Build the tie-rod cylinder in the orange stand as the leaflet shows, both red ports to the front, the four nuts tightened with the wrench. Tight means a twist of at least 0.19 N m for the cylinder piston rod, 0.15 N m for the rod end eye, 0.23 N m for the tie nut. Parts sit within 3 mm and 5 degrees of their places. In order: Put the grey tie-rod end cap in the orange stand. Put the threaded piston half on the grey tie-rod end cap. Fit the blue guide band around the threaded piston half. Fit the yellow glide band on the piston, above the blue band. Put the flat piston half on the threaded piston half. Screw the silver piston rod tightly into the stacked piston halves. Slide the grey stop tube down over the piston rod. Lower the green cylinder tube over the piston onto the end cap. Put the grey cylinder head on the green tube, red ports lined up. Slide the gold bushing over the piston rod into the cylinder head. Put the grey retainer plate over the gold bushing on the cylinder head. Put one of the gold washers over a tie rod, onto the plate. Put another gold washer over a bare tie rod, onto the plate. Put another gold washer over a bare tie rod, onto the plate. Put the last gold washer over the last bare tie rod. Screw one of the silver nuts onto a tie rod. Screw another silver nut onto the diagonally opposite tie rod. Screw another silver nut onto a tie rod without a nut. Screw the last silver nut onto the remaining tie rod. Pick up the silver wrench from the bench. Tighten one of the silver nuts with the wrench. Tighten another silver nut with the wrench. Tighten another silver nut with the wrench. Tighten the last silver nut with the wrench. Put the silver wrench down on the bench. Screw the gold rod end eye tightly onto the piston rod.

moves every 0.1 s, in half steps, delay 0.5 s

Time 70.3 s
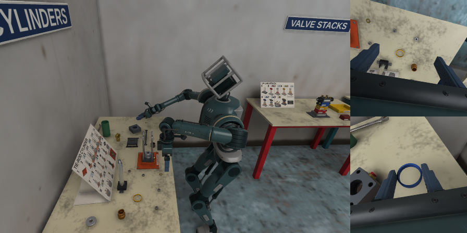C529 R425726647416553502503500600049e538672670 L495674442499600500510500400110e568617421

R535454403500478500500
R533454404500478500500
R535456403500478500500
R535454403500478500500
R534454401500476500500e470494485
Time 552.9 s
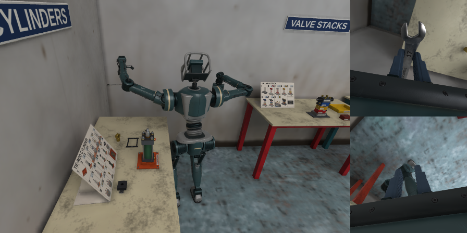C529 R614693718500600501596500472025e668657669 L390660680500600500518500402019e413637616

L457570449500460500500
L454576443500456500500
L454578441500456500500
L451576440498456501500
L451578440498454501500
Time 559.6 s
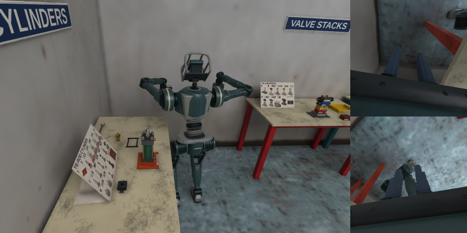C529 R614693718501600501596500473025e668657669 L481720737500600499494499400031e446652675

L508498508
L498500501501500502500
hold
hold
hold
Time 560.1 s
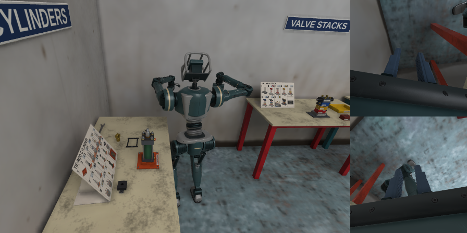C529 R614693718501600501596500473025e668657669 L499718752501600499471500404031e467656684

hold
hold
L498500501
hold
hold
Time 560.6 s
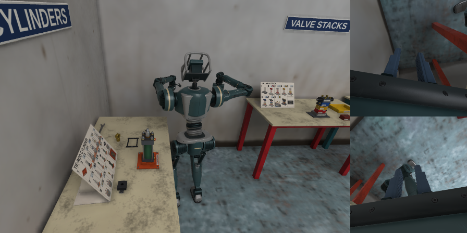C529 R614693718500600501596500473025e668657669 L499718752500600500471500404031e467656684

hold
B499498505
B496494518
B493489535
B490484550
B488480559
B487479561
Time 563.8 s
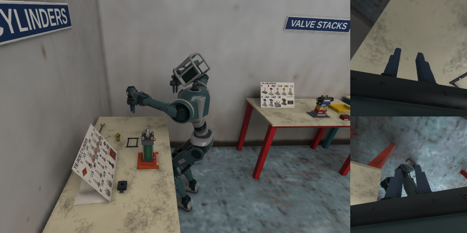C529 R503693726499600501578500562025e579657741 L409718652500600500561500421031e445656591

B505506558
B504505552
B504504545
B503503537
B503503529
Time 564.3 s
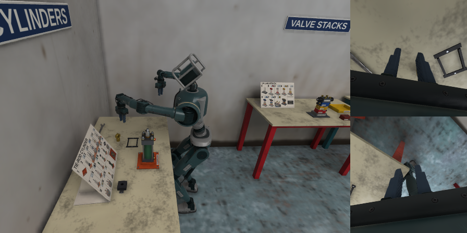C529 R465693704499600501556500583025e529657740 L397718605500600500582500443031e452656554

B502502521
B501501512
hold
hold
hold
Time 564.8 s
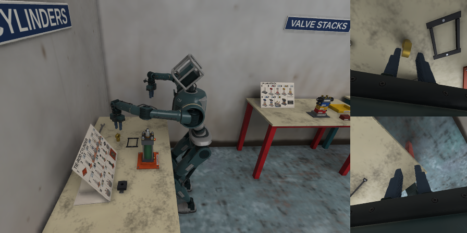C529 R448693688499600501542500591025e505657734 L397718579500600500590500456031e459656537

hold
L493514505500502500505
L489524511500504500500
L493520509
hold
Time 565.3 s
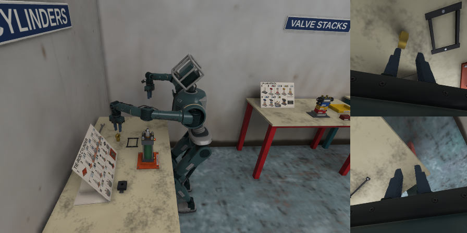C529 R447693686499600501540500592025e502657733 L398718576500600500591500458031e460656535

hold
hold
hold
hold
hold
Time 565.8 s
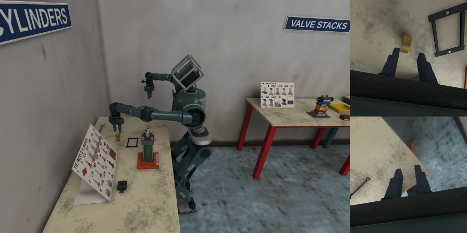C529 R446693685499600501540500592025e502657733 L396721577500600500590500457036e460659539

hold
L499500503
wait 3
L498518505500506500500
L493538509500512500500
L494552507501510502500
L497554503
L500546500
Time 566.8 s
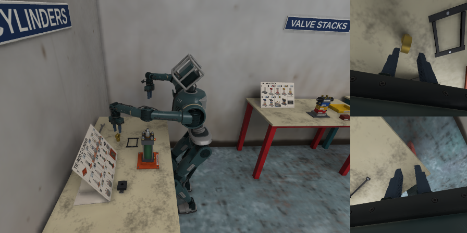C529 R446693686499600501540500592025e502657733 L396721577500600500590500457036e460659539

L500532500
L500516500500500500500
L500504500
hold
hold
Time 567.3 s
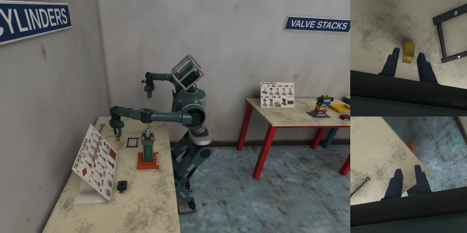C529 R446693686499600501540500592025e502657733 L395732579500600500587500451036e460665542

L500500500500500500494
hold
L500500500500500500494
L500500500500500500494
L500500500500500500494
L500500500500500500494
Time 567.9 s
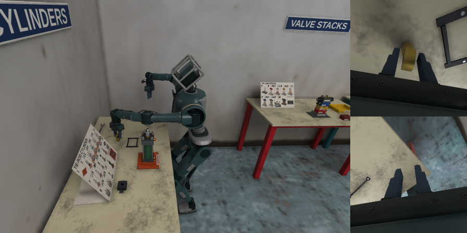C529 R446693686499600501540500592025e502657733 L395736579500600500587500451032e460668543

L500500500500500500494
hold
L500502500500500500494
hold
hold
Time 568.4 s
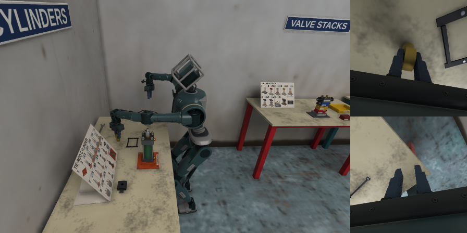C529 R447693686499600501540500592025e502657733 L395736579500600500587500451019e460667543

hold
R500498463496502491513 L503476497500498500500
R501498424492504482500 L510448492500494500500
R499496400490506476500 L521424478500486500500e504438448
R502494391487506473500 L538414467500482500500
R502492386484506472500e422450448 L546410461499480498500
R501492383484508472500e423456441 L549412458501480497500
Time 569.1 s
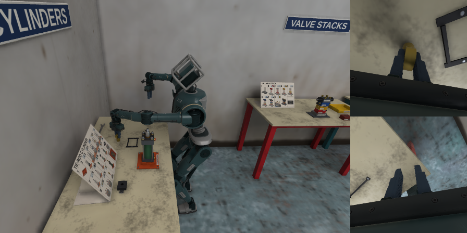C529 R447693685500600500540500592025e502657733 L395735579500600500587500451018e460667542

R499494383484508472500e425468436 L551416457502480499500
R499494383485506474500 L553416456500478500500
R499490385485506474500 L553416456499478498500
R499490385482508473500 L553418456499480498500
R497492384482508473500 L554420453499480498500
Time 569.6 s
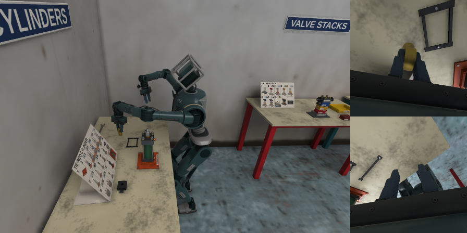C529 R447691656523597489545500589038e483644722 L404714571499600500593500464018e462653527

R497490384483508475500 L558422452500480500500
R499490383483508475500e450512423 L559426449500480500500e554464447
R497490384482508473500e456518421 L563428448501478497500e555464451
R494488383481508475500 L564434445501478497500
R494488383481508475500 L566438444500480500500
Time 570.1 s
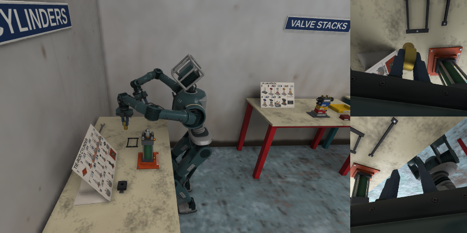C529 R446689621548583472551499586038e460640699 L420690558499600500599501485018e475637506

R497488384481508475500 L568444441500480500500
R497488384481508475500 L572448439499480498500
R494488383479508476500 L573454437499480498500
R492488384479508476500 L573460437500480500500e577498457
R493488386479508476500 L572474439500480500500e580500462
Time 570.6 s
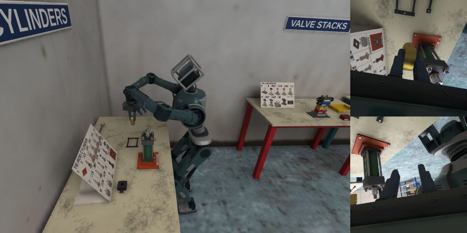C529 R446686589564563457556499583038e448646677 L437672543499600500600501505018e491630491

R498488386479508476500 L563488448499482498500e571506468
R502490386479508476500 L538512467499490498500e548506480
R512494393480508478500 L516528487499496498500e525508487
R531502413486506487500 L505522496
R547506432493504494500
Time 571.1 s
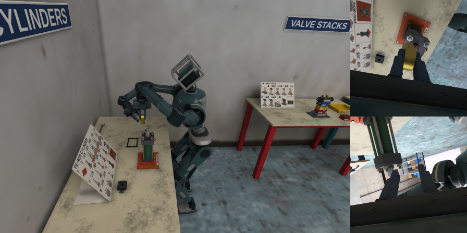C529 R445683557574538444561499579038e444658652 L457661527499600500597501524018e511630479

R552508448
R544510460
R526508478
hold
hold
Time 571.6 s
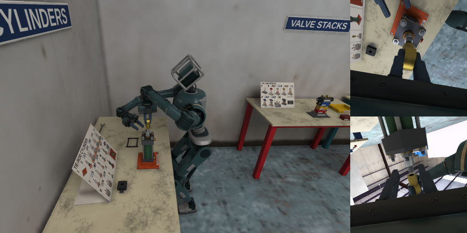C529 R450682533575518437564500577038e449667632 L463665522500600499596500529018e518632476

hold
R507500497 L498504505501500502500
R515500494497500499500 L496508510
R516502491
R515504489
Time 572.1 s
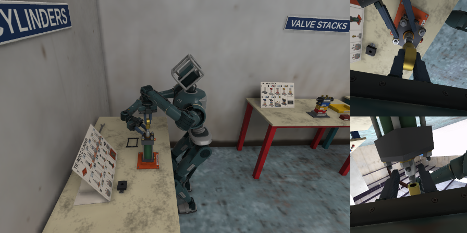C529 R458684526575518436565500576038e450669628 L463665522500600499596500529018e518632476

R516504487 L501498502
R514502487
R508502492
hold
R500500500
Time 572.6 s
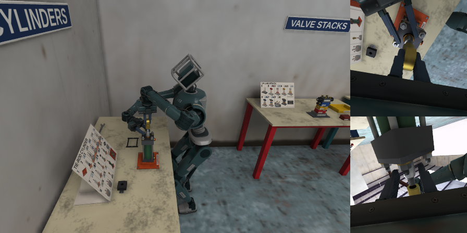C529 R461684524575517436565500576038e450670628 L462666523499600500596501528018e517632476

hold
R500500500500500500491
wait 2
R501500502500500500491
hold
R500500500500500500491
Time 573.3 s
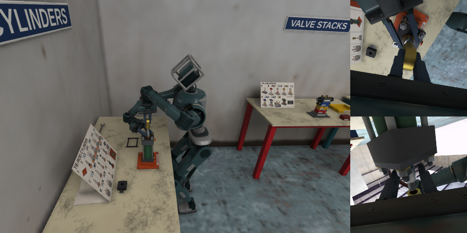C529 R463685522575517436565500576038e451670626 L462666524499600500596501528018e517632476

hold
hold
L502504499
L502508499
L500510500
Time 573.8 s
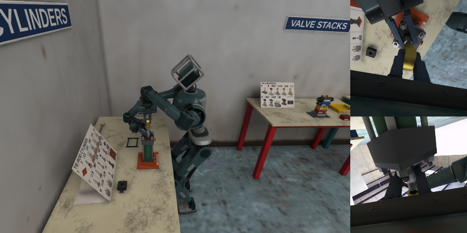C529 R463685522575517436565500576025e451670627 L462666524499600500596501529018e517632476

L500512500
L500516500
L500516500
L500510500
hold
